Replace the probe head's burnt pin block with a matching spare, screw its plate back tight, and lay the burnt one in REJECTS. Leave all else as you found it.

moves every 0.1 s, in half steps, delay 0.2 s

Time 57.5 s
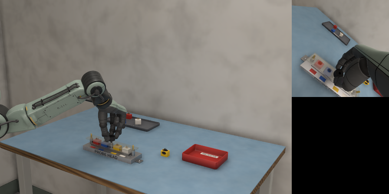C516 R466630577500600500549500587023t519534648i530576650m508577650r486552568e376601534

hold
hold
R499500499500530500500t500505499i500497499m500497499
R500502500500560500500t500499500i500499500m500499500
R501500501496552501500i500501500m500501500
R510502504492516506500
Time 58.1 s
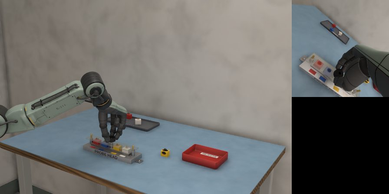C516 R466631577499600500557500582024t519534648i531576650m508577650r486552568e373601534

R518506507487488510500t501499500i500501500m500501500
R523506505486478511500i500502500m500501500
R524504507486476511500t499498500i500505500m500505500r500500501
R521504510485476513500t498496500i500510500m500509500r500498505
R521504510486478511500t498495499i500511500m500510500r500499506
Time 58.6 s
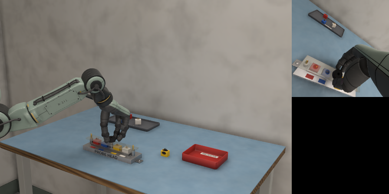C516 R469632578493599491567511574032t521527649i531578650m508579650r486552568e378600536

R521504510486478511500t499495499r500499506
R507502510487480510500r500499506
R480502512t500499500r500499506
R461502517t500502501r500499505
R461500529500498500500t502504501
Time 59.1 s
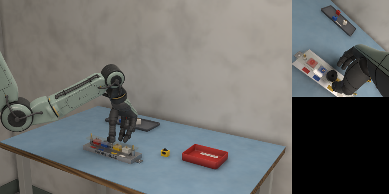C516 R473633579486596476548528583051t519519648i531590650m508589650r486550575e393596541

R479498538t503507500
R502500544500498500500t504508500
R523500537t502510499
R540500519501498499500t499511499
R547500495501496499500t495510499
